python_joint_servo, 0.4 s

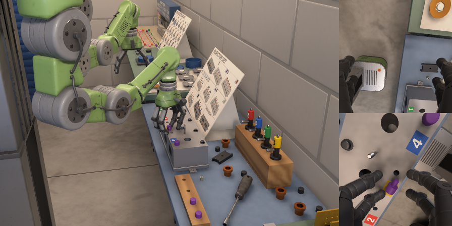R joints -48 -5 64 48 129 135 -33, 383 138 100, 0 0 -100, -86 -51 0, 37, tips 19 -28 146, 18 26 146, -18 25 147, -18 -26 146. L joints 60 -11 86 43 111 159 -124, 295 570 200, 0 0 -100, 100 9 0, 126, tips 18 74 147, 18 -74 147, -18 -74 147, -18 74 147. Torso joints 737. Base. Camera 185 -1029 682, 16 90 -41, 98 -18 -2
right.servo_j([-0.836, -0.094, 1.120, 0.834, 2.259, 2.362, -0.577])
right.gripper.move(0.037)
right.move_thumb(0.019, -0.028, 0.146)
right.move_index(0.018, 0.026, 0.146)
right.move_middle(-0.018, 0.025, 0.147)
right.move_ring(-0.018, -0.026, 0.146)
left.servo_j([1.049, -0.198, 1.493, 0.744, 1.934, 2.770, -2.173])
left.gripper.move(0.126)
left.move_thumb(0.018, 0.074, 0.147)
left.move_index(0.018, -0.074, 0.147)
left.move_middle(-0.018, -0.074, 0.147)
left.move_ring(-0.018, 0.074, 0.147)
torso.move(0.737)
base.move(0.000, 0.000, 0.000)

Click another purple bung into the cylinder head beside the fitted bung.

right.servo_j([-0.836, -0.097, 1.142, 0.827, 2.245, 2.385, -0.593])
right.gripper.move(0.043)
right.move_thumb(0.019, -0.029, 0.147)
right.move_index(0.018, 0.030, 0.146)
right.move_middle(-0.018, 0.028, 0.147)
right.move_ring(-0.018, -0.030, 0.146)
left.servo_j([1.049, -0.199, 1.493, 0.745, 1.934, 2.769, -2.173])
